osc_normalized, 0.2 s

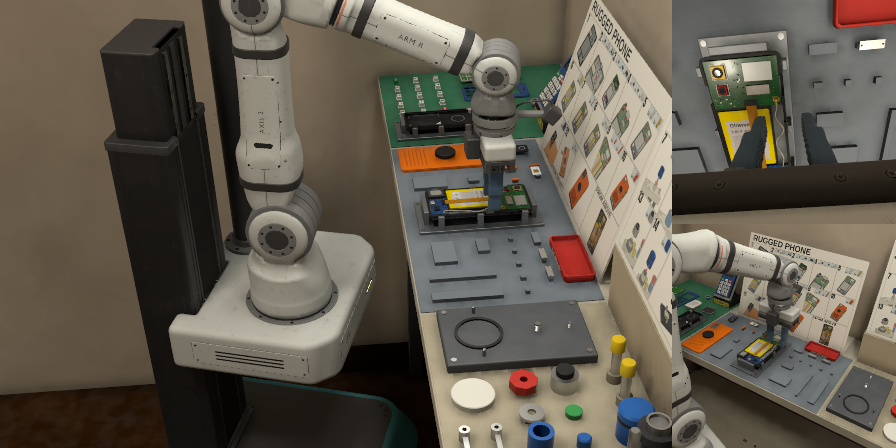R 407 35 62, 0 0 -100, 31 -95 -1, 34. Camera 584 -1363 930, -25 80 -55, 96 26 -6

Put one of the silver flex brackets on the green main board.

[0.228, -0.195, -0.014, 0.000, 0.000, 0.000, 0.38]
